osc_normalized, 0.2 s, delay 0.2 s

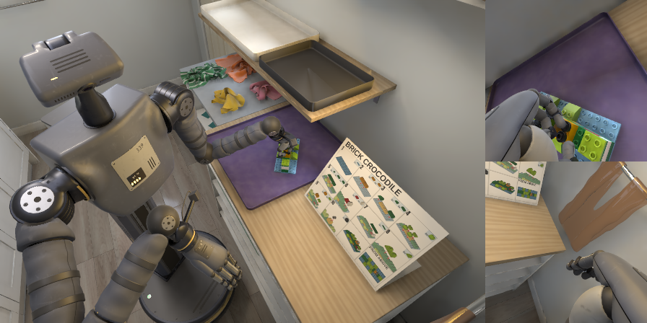R 418 -76 234, 0 0 -100, 99 15 0, 96, tips 15 -12 123, 21 106 124, 4 106 125, -13 107 122, -28 104 102. L 336 514 80, -5 -11 -99, -27 -95 12, 9, tips 17 -29 106, 18 -63 104, 6 -43 74, -10 -40 66, -22 -39 59. Base. Camera 676 -266 976, -40 54 -74, 85 53 -7

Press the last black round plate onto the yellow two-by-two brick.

[0.000, 0.000, 0.000, 0.000, 0.000, 0.000, -1.00, 0.000, 0.000, 0.000, 0.000, 0.000, 0.000, 0.000, 0.000, 0.000, 0.000, 0.000, 0.000, 0.000, 0.000, 0.000, 0.001, 0.003, 0.076, 0.000, 0.000, 0.000, 0.77, 0.000, 0.000, 0.000, 0.000, 0.000, 0.000, 0.000, 0.000, 0.000, 0.000, 0.000, 0.000, 0.000, 0.000, 0.000, 0.000, 0.000, 0.000]
